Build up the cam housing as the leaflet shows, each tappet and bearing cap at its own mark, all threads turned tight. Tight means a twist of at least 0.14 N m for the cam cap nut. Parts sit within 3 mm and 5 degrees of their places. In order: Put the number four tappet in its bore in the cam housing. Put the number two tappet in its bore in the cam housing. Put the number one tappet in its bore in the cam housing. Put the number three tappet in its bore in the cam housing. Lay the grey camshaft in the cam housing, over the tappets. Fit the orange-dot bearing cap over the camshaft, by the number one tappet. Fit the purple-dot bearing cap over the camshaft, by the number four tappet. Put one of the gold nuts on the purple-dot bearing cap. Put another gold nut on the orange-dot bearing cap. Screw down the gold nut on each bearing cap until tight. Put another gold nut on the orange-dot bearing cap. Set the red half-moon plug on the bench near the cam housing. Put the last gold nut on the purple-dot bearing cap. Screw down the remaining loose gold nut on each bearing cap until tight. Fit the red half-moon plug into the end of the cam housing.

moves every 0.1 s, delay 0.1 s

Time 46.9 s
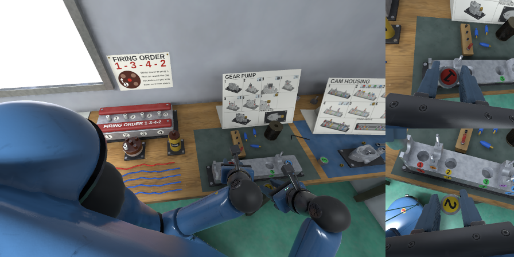C550 R563649310480578559585484550036e549652217 L532641325510569572599498488036e465652272

R489495544512492506500 L494500500501507502500
R487497544509497507500 L494499499501506502500
R487500540506502508500 L494499499501505502500
R489503531502508509500 L494500500
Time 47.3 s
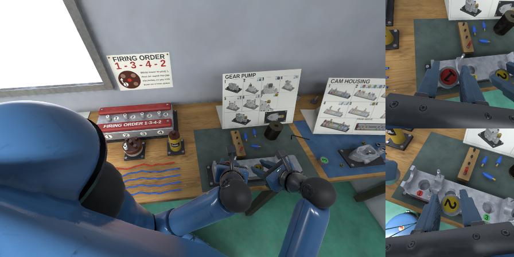C550 R557648329470567567584486552036e552651226 L529641325515568572598501479036e460652271

R492506522498512509500 L494500500501500501500
R495508514496514508500 L495500500501499502500
R497508509496514507500 L497499500501499501500
R499509506496512504500 L498499500501498500500
